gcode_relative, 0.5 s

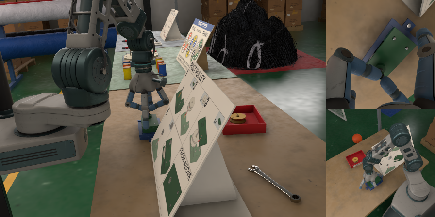R 397 132 53, 0 0 -100, -95 32 0, 5, tips 0 -11 127, 100 0 155, 0 12 127, -101 0 154. Base. Camera 176 -928 471, 24 91 -35, 96 -28 -8

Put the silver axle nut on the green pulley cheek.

G91 G1 X0.1 Y0.6 Z-4.7 A0.0 B0.0 C0.0 S0.0
M100 (index) -1.4 0.0 0.3
M100 (ring) 4.6 0.0 2.0
